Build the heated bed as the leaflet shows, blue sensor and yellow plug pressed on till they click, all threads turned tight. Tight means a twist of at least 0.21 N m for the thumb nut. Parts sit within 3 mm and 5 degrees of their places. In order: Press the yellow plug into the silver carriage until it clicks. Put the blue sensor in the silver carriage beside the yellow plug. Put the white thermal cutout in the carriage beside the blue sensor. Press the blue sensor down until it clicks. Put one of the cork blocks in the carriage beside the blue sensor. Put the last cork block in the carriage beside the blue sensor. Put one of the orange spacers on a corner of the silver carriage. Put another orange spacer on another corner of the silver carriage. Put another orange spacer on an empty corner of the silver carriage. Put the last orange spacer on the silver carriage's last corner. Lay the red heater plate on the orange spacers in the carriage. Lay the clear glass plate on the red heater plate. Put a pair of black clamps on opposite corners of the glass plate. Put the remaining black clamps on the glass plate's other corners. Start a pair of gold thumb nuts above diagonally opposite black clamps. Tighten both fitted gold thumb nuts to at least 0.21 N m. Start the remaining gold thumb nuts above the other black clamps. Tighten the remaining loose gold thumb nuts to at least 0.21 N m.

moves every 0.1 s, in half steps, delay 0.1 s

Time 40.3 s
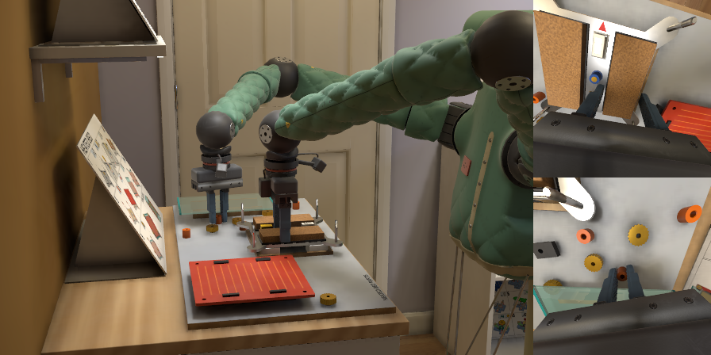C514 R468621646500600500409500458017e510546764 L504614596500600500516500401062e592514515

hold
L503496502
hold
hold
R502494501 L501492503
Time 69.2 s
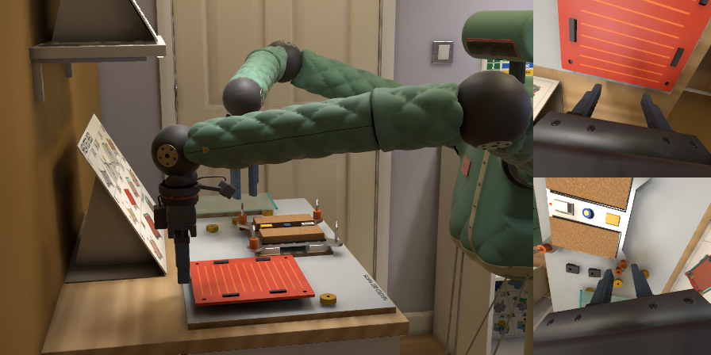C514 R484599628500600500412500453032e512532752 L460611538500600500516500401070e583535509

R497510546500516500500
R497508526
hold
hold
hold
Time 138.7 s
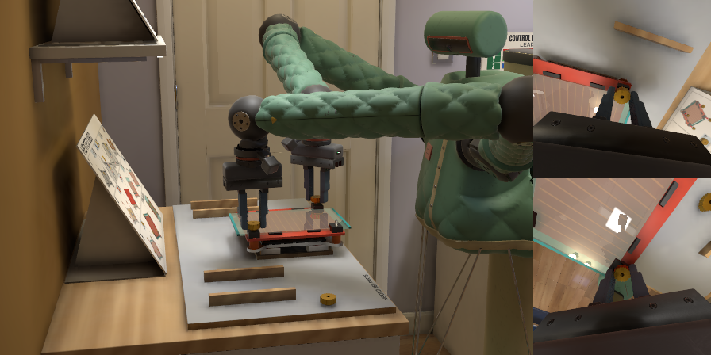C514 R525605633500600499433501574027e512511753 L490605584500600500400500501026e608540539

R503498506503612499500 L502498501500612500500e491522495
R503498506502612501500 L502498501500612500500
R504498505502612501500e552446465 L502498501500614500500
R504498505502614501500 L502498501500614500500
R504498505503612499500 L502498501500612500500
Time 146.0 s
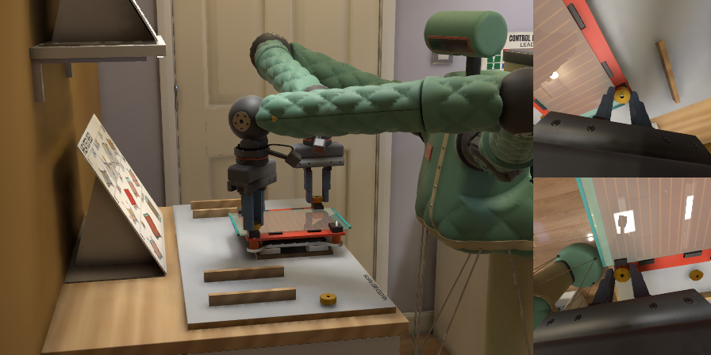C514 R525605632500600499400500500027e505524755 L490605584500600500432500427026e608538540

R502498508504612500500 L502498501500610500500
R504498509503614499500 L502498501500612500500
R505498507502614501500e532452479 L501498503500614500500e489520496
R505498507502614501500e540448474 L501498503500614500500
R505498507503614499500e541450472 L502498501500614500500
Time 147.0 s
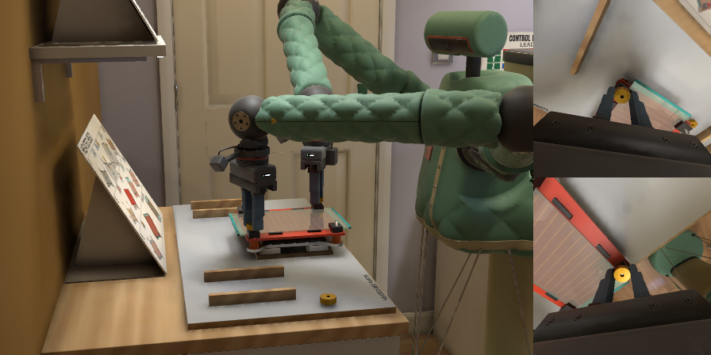C514 R525605633500600499549501587027e527493747 L490605584500600500469500595026e607544538

R504498505503580499500 L501498503500578500500
R504498505502534501500 L501498503500534500500
Le492514498
hold
hold
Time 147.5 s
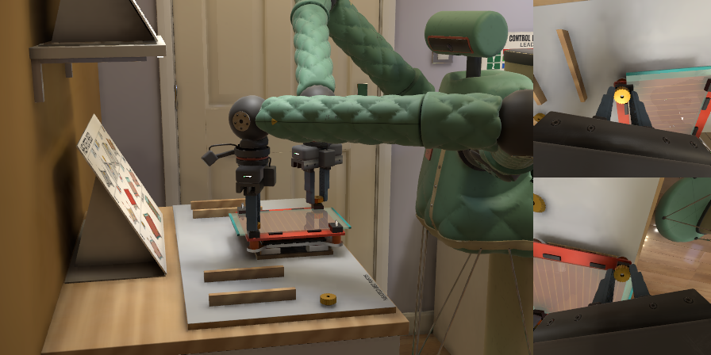C514 R525605633500600500582501557027e534488744 L490605584500600500515500599026e607546537

R503496504 L503496502500500500500
hold
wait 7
R503496504500474500510 L502496501500472500511
R504498505501444498500 L501498503500442500500e492474509
R504498505501416498500 L501498503500414500500
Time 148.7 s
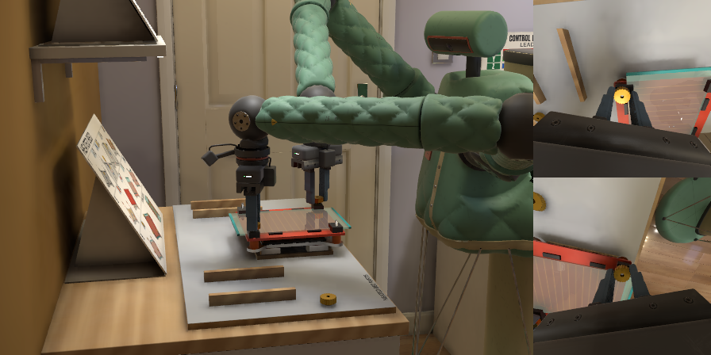C514 R525605633500600500575500567036e530491746 L490605584500600500502500600026e607544538

R501498503500400500500 L502496501500398500500
R499498502498388499500 L502496501500388500500
R502498501500386500500 L502496501500386500500
R503496502500384500500 L503496504500384500500e490490506
R503496502500388500500 L503494504500386500500
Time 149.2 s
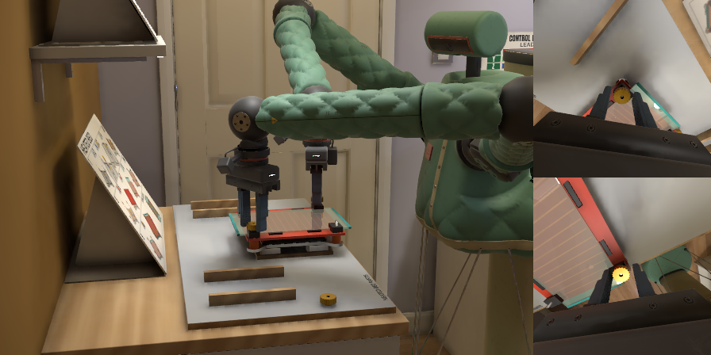C514 R525605633500600500488500599037e515507752 L490605584500600500419500559037e608538539

R503498502498388499500e456568505 L503496502500386500500
R501498503498386499500 L502496501498384499500
R501496503500384500500 L501496503498384499500e488484509
R501498503500384500500 L501496503500386500500
R502498501500386500500 L503496502500386500500
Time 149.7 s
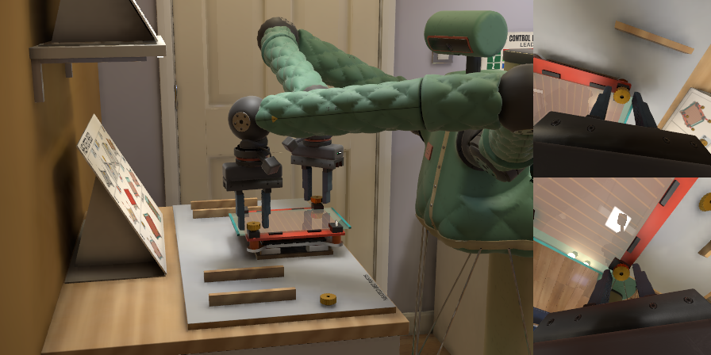C514 R525605633500600500408500538037e506522755 L490605584500600500409500458037e608534541

R503496502498388499500e475558495 L503496502500386500500e489486508
R503496502498386499500 L503496504500386500500
R501498503500384500500 L501496503500384500500
R502498501500384500500 L501496503500384500500
R501498503500386500500e484550491 L502496501500386500500e489482512
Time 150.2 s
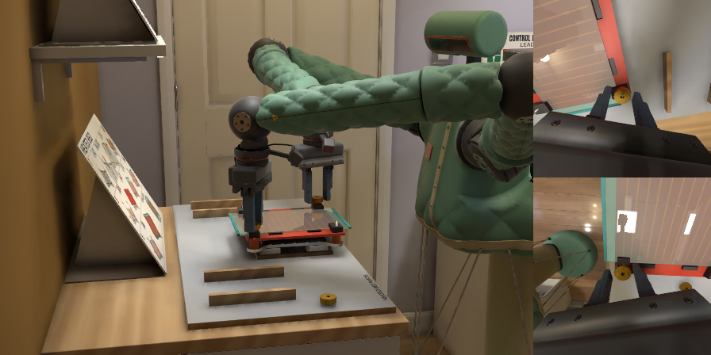C514 R525605633500600500421500439037e500536756 L490605584500600500492500400037e608528543

R503496504500386500500 L503496502500386500500
R503496502500384500500 L503494502500384500500
R503498502500386500500 L501494503500386500500e484474516
R502498501500384500500 L501496503500384500500
R502498501500386500500e492540491 L502498501500384500500
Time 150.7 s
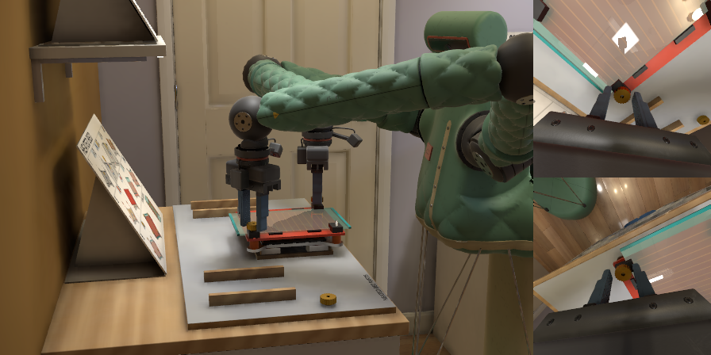C514 R525605633500600500515500401037e496546756 L490605584500600500583500444037e608520547

R503496502500386500500 L503496502500386500500
R503496502500386500500 L503494504500386500500
R501496503500388500500 L503496504498388499500e479466525
R501498503500388500500 L502496501498388499500
R501498503500390500500 L502496501500390500500
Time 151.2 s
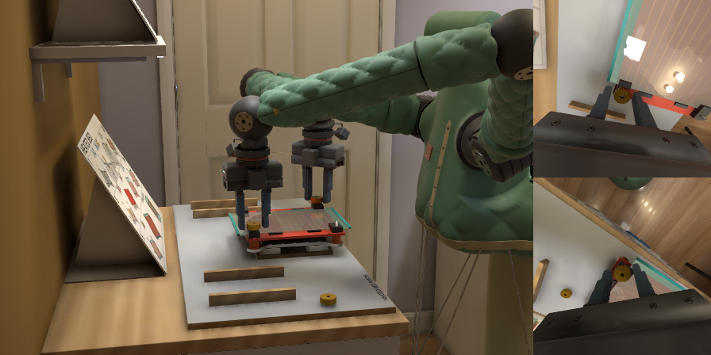C514 R525605633500600500593500463037e494555755 L490605584500600500590500544037e607510553

R503498502500426500500e498522492 L501494503499426502500
R502496501500472500500 L503496502499472502500
hold
L502496501
hold
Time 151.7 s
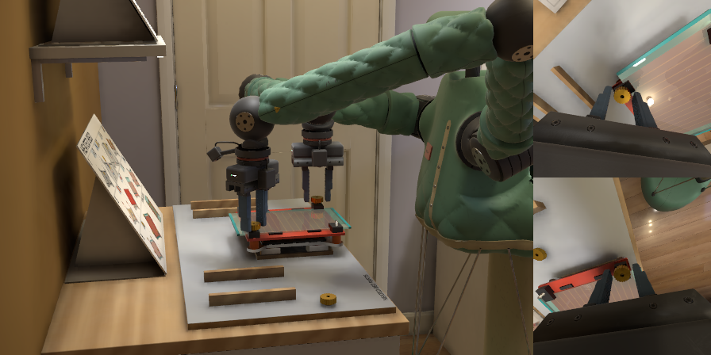C514 R525605633500600500600500507037e494556755 L490605584499600500562500578037e607506556

hold
R503498504500508500463 L503496504500508500463
R503498504500522500500 L503496504500522500500
R503496502500556500500 L503496502500558500500
R502496501500592500500 L502498501500594500500
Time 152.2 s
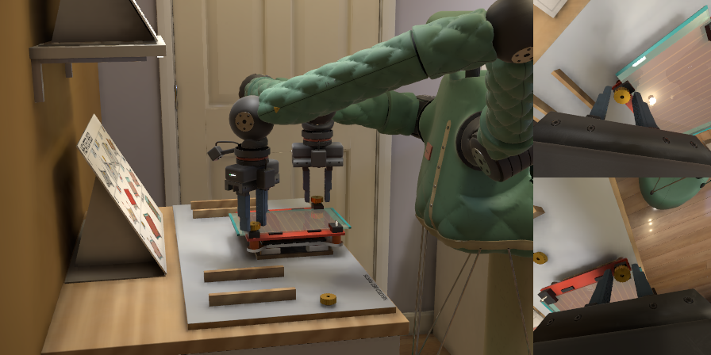C514 R525605633500600500600500494027e494555755 L490605584500600500572500570028e607509554

R502496501500608500500 L502498501498608499500
R501496503499612502500e506474497 L502498501500612500500
R501496503499614502500 L502498501500614500500
R501496503502612501500 L502498501500612500500
R500496504502614501500e509472492 L502498501500616500500
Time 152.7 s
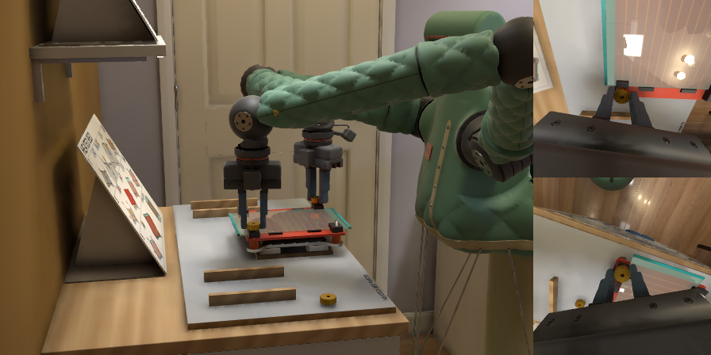C514 R525605633500600500550500413027e496548756 L490605584500600500598500478027e608519548

R500496504502614501500 L500498500500616500500
R500496504502614501500 L500498500500614500500
R499496506502614501500e513464493 L500498500499612502500
R499496506502616501500 L500498500499614502500
R499496506502612501500 L500498500499614502500e488534489
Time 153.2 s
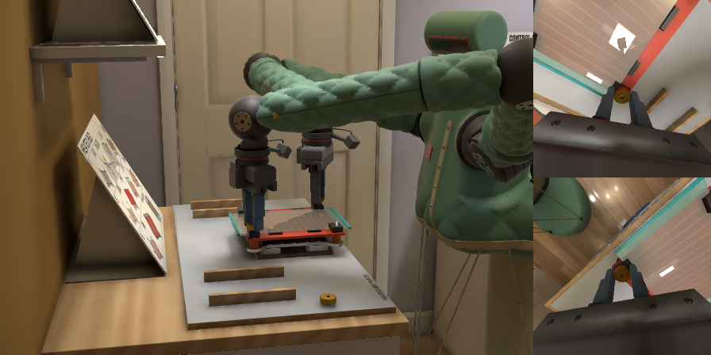C514 R525605632501600499449500414027e499538756 L490605584500600500530500404027e608527544

R501496507502612501500 L499498502500614500500
R501496507503614502500 L499498502500614500500
R502496508503612502500e521454487 L501498503501612503500
R502496508503614499500 L501498503501614503500e490530490
R502496508503614499500 L501498503500614500500
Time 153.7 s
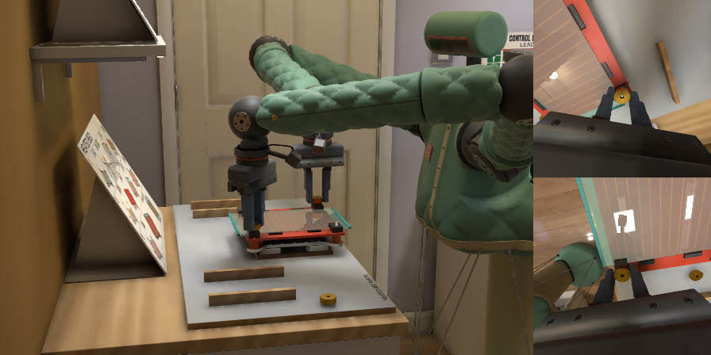C514 R525605632500600499400500499027e504525755 L490605584500600500433500426027e608533541

R502496508503614499500 L501498503500614500500
R504496509503614499500 L501498503500614500500e487526495
R505496507503612499500e533452477 L501498503500614500500
R505496507503612499500 L501498503502614501500
R505496507503612499500 L501498503502612501500
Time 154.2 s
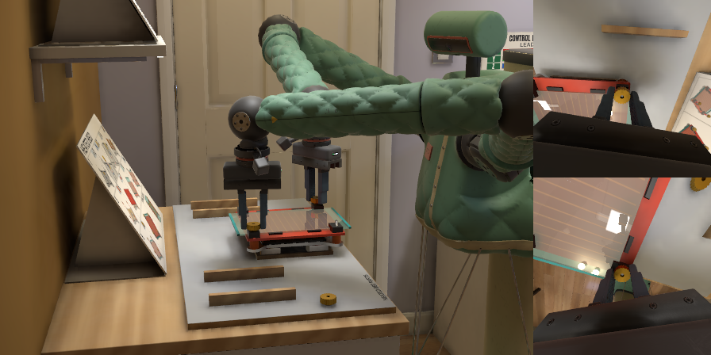C514 R525605632500600499449501586027e512511753 L490605584500600500402501521027e608538539

R505496507503614499500 L501498503500614500500
R506496506503614499500 L501498503499614502500e488518498
R506496506503612499500 L503498504499612502500
R506496506503612499500e558448459 L503498504500614500500
R504496505503612499500e562448455 L503498504500614500500
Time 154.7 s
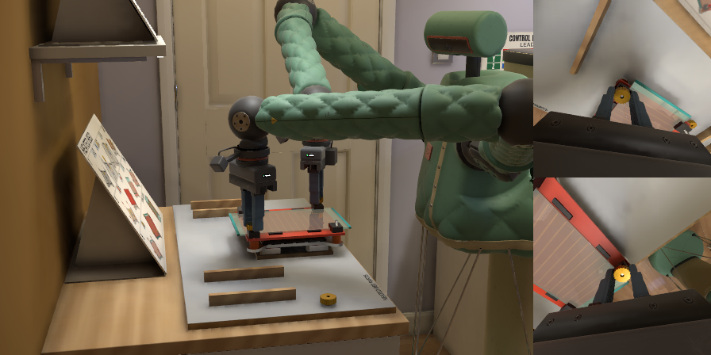C514 R525605633500600499549501587027e526495748 L490605584500600500469500595027e608541538

R504496505503580502500 L503498502500580500500
R505496503502538501500 L503498502500538500500
hold
hold
R504496505501472498511 L502498501500472500510
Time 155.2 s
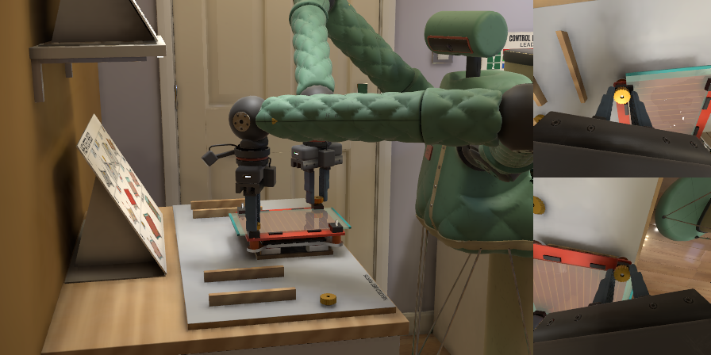C514 R525605633500600500583501556027e533489745 L490605584500600500516500599027e608542538

R505496503501440498500 L502498501500442500500e489500503
R505496503500414500500 L503498502501416498500
R501498503500400500500 L503498504500402500500
R501498503500394500500 L501496503500396500500e490492506
R501498503500392500500 L501496503500396500500
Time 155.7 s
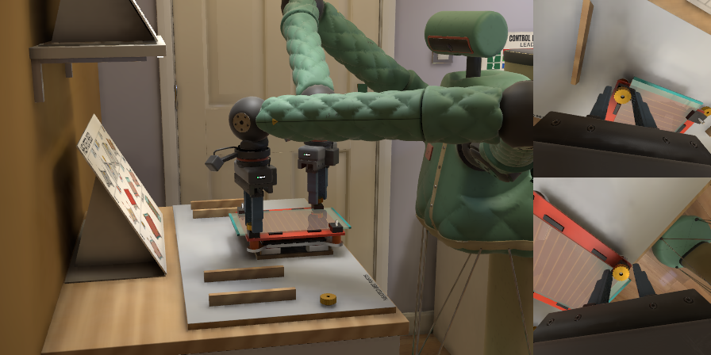C514 R525605633500600500530500595038e520501750 L490605584500600500452500588037e608540539

R502498501500392500500 L502496501500396500500
R503498502500392500500 L503494502500396500500e490490506
R503496504500392500500 L503496502500396500500
R501496503500390500500 L503496502500394500500
R502498501501392498500 L501494503500396500500e486488508
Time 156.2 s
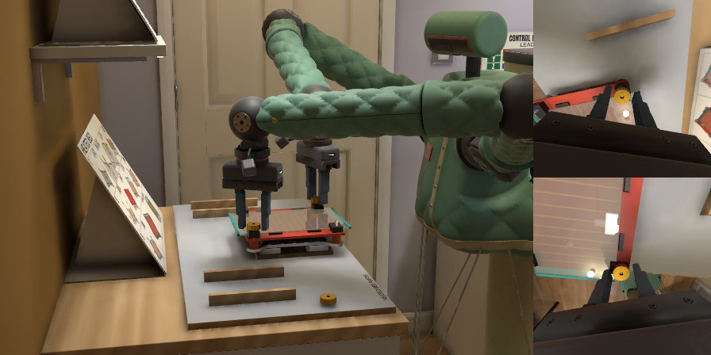C514 R525605633500600500435500576038e509517754 L490605584500600500400500510037e608537540

R503498502501392498500e470560497 L501496503500394500500
R502498501498390499500 L501496503500392500500
R502498501498392499500 L503496502500396500500
R503498504500392500500 L503496502500396500500e485486510
R503498504500390500500 L501496503500394500500
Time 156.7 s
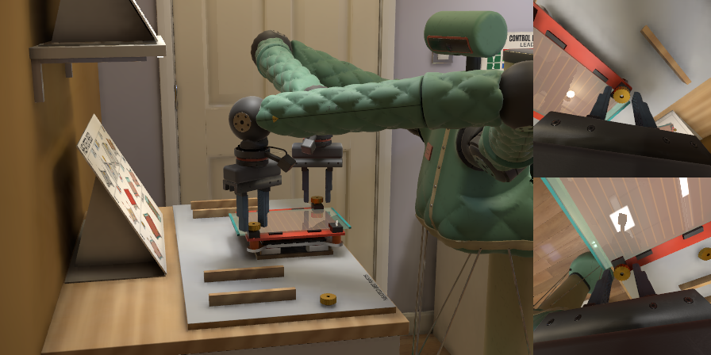C514 R525605633500600500401500486038e502530756 L490605584500600500436500423037e609532541

R502496501500390500500e483548493 L501494503500394500500
R501498503500390500500 L503496502500394500500
R503496502500392500500 L503496502500396500500e487484511
R503498502498390499500 L501496503500394500500
R502498501500392500500 L501496503500396500500
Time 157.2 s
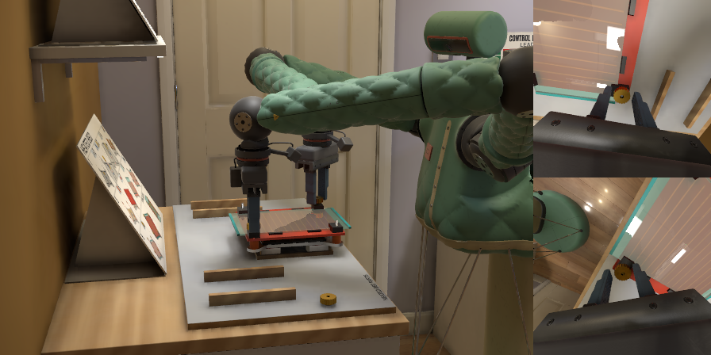C514 R525605633500600500460500408038e498542756 L490605584500600500528500404037e608526544

R501498503500392500500e490540490 L501494503500396500500e486480513
R503498502500390500500 L503496502500394500500
R503496502500396500500 L503496502500400500500
R503498504500434500500 L503494502500436500500
R501498503500476500500 L502496501
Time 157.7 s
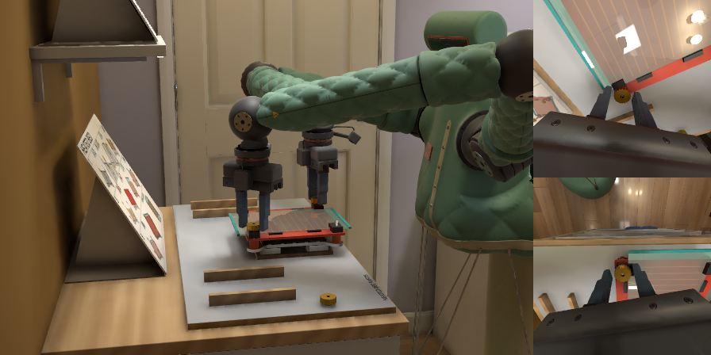C514 R525605633500600500551500414038e495550756 L490605584500600500593500463037e608520547

hold
hold
hold
hold
R501496503500508500463 L503496504500500500463
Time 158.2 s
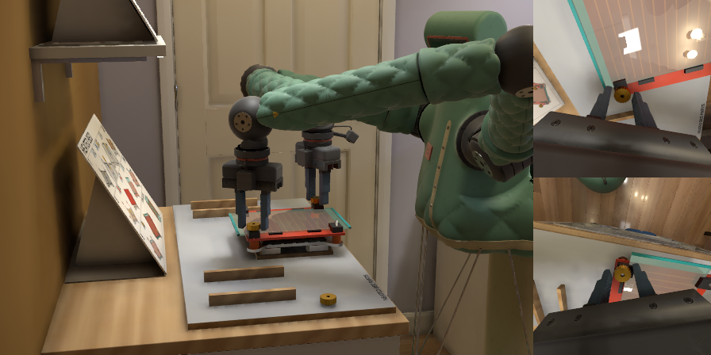C514 R525605633500600500554500416038e495550756 L490605584500600500594500467037e608520547

R501496503500522500500
R502496501500556500500 L501496503500508500500
R501498503500588500500e506478497 L501496503500522500500
R501498503500604500500 L501496503499556502500
R503498504502606501500 L501496503499592502500
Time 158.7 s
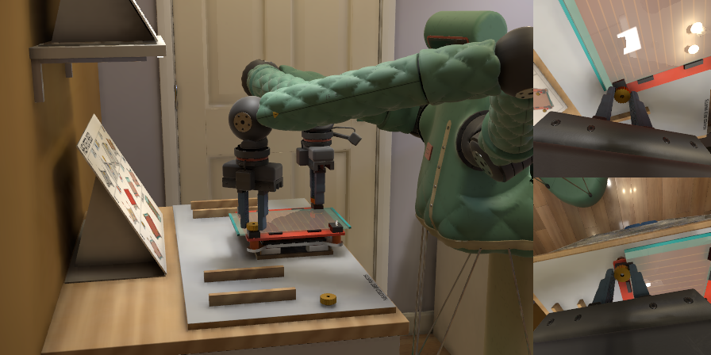C514 R525605633501600500499500400027e497544756 L490605584500600500586500448027e608521546

R503498504502602501500 L501496503500608500500
R502498505502602501500 L502496501500610500500e487536486
R502498505502604501500 L501496503500612500500
R502498505502602501500e515466490 L502496501500612500500
R502498505502602501500 L502496501500612500500
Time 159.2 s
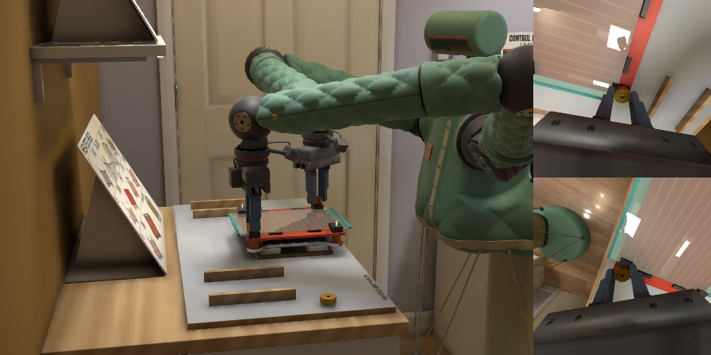C514 R525605633500600499418500442027e500535756 L490605584500600500501500400027e608529543

R503498506502604501500 L502496501500610500500
R503498506502604501500 L502496501500612500500
R503498506502602501500e520462486 L502496501500612500500e486528492
R503498506503604499500 L502496501500614500500
R503498506503606499500 L502496501500614500500
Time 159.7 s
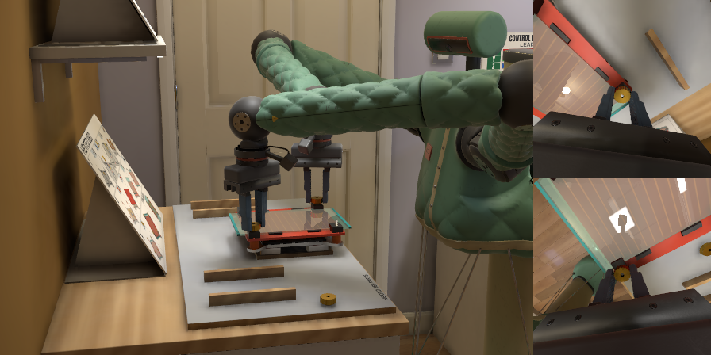C514 R525605633500600499403500523027e504526755 L490605584500600500421500439027e608533541

R503498506502604501500 L502496501500612500500
R504498505502604501500e529456482 L502496501500612500500e487522495
R506498506502596501500 L502496501500604500500
R506498506502580501500 L502496501500584500500
R506498506501560498500 L500496500500560500500
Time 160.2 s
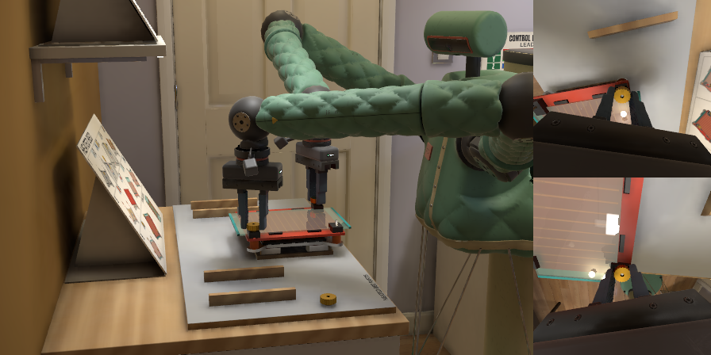C514 R525605633499600499464500593027e512511753 L490605584500600500407500537027e608538539

R506498506501546498500 L500496500500546500500
R504498505501534498500 L500496500499534502500
R503498504502524501500 L500496500499524502500
R503498504502516501500 L500496500500516500500
hold
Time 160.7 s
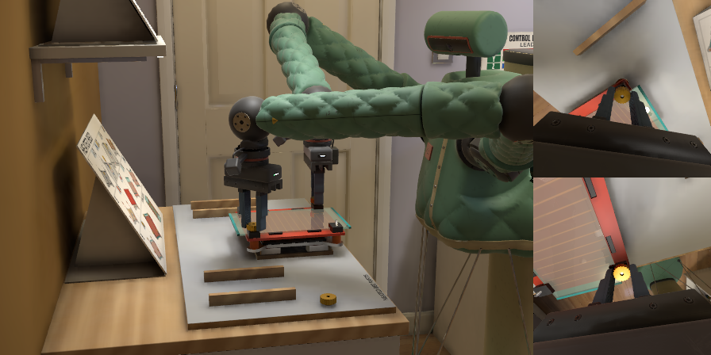C514 R525605633500600500492500600027e515507752 L490605584500600501422500562027e608539539

hold
R501498503500518500500 L502496501499518502500
R501498503500534500500 L502496501499534502500e489512499
R503498504500538500500 L503496502500538500500
R503496504500530500500 L503496504500530500500
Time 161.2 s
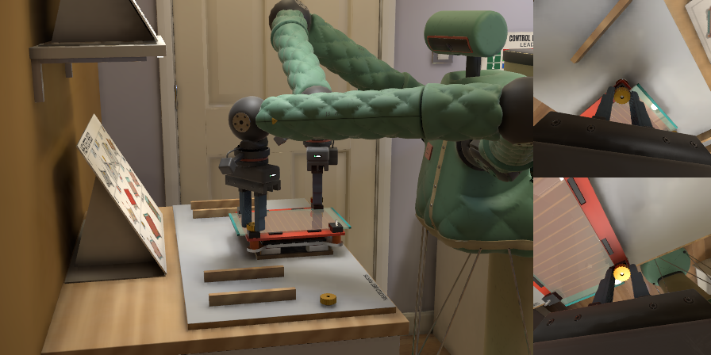C514 R525605633500600500512500599027e517504751 L490605584500600500435500576027e608540539

R503496504500518500500 L503496504500518500500
hold
hold
L502496501500518500500
L502496501500536500500
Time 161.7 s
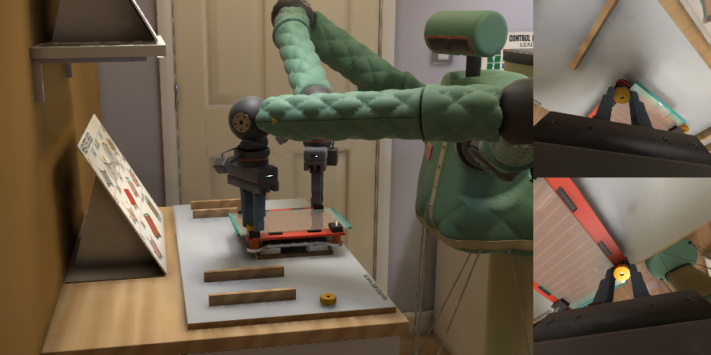C514 R525605633500600499519500598027e518503751 L490605584500600500445500583027e608540539

L503496502500538500500
L503496502500530500500
L503496502498520499500
hold
hold
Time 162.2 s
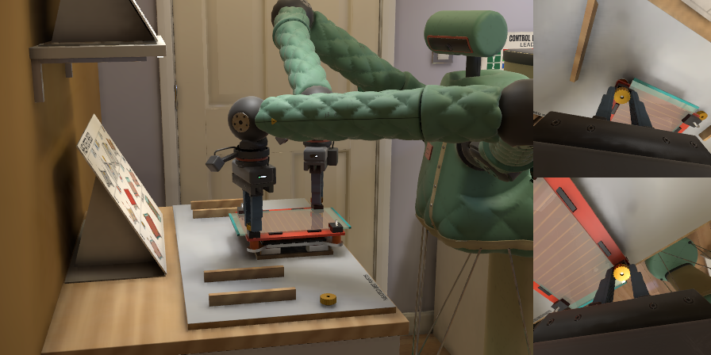C514 R525605633500600499519500598027e518503751 L490605584501600500464500593026e608541539

R502496505500500500515 L503496502499502502515
hold
hold
L501496503
hold
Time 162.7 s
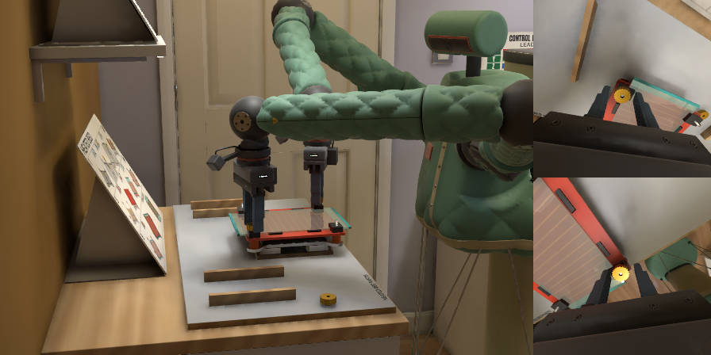C514 R525605633500600500520500598042e518503751 L490605584500600500465500594041e608541538

hold
R502494501 L502492501
R502476501 L503474502e489502503
R501460503500494500500 L505458498500496500500e494498503
R490462506500468500500 L518462476500470500500e514504496
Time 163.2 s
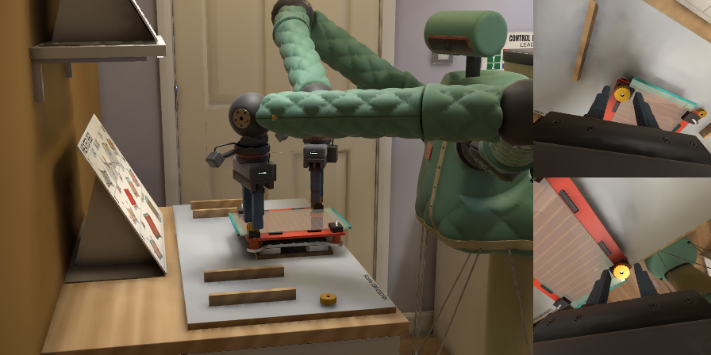C514 R525601633500600500518500598042e519502752 L490601583500600500464500593041e609540538

R479474509500440500500e470536508 L533476450500444500500e534516489
R470488508500428500500 L540494433500430500500e545528482
R467496509500426500500 L542504430500428500500e545532482
R466500511500424500500 L544510431500428500500e544534483
R468498512500424500500 L543512432500430500500e543534485
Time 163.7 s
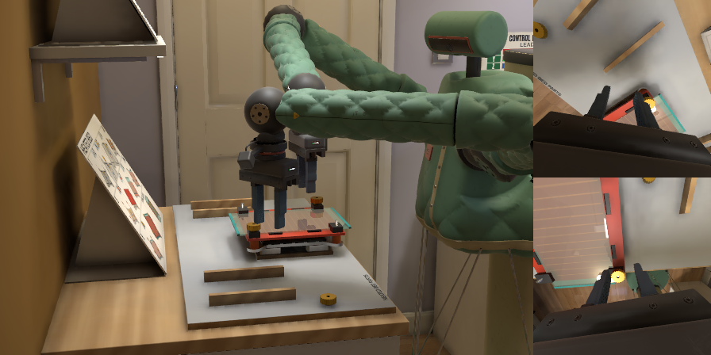C514 R517599635500600500456500590042e511512758 L500600566500600500417499556041e623548534

R471500511500424500500 L542514434498430499500e540540486
R469502510500422500500 L544514431498428499500
R467502509500424500500 L543514432500430500500
R466504511498424499500 L544514431500428500500
R469506510498424499500e476550502 L543516432501428498500
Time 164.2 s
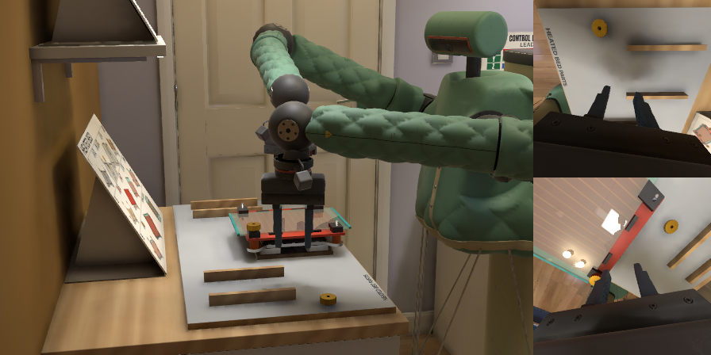C514 R508600637501600500409500540042e503525762 L511605548500600501400500494041e636560530

R468506512499422502500 L543514432498428499500
R469506510499424502500 L543514432498432499500
R469508510500424500500 L541512436498440499500
R467506509500424500500 L534510448500462500500
R469506510500424500500 L525506464500486500500
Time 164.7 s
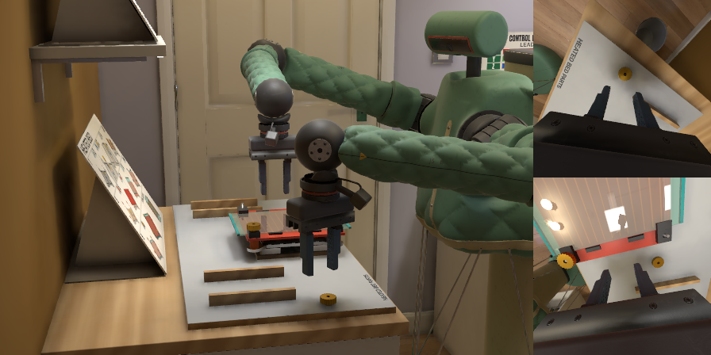C514 R499602639500600500404500471042e498535766 L521609530500600501418500443041e647572528

R469506510500424500500e488538498 L515504481
R468506512500424500500 L505500496
R469508510500424500500 L501498503
R471512511500424500500 L501498503
R472510509500424500500 L503500504
